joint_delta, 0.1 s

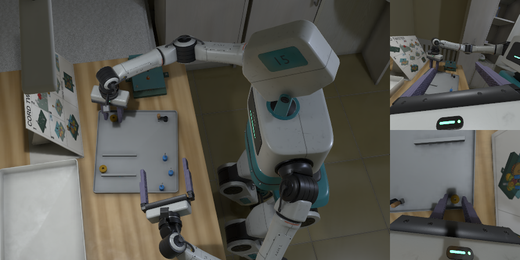R joints 73 25 -65 56 -112 95 -47, 605 -233 20, 0 0 -100, 96 -28 0, 44. L joints 30 45 -14 105 -53 72 -37, 438 108 259, 2 -99 -10, -94 -6 33, 128. Torso joints 308. Base. Camera 491 847 1814, -9 -49 -87, -99 10 5

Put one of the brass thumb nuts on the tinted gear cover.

R500500500500500500500495 B500500500
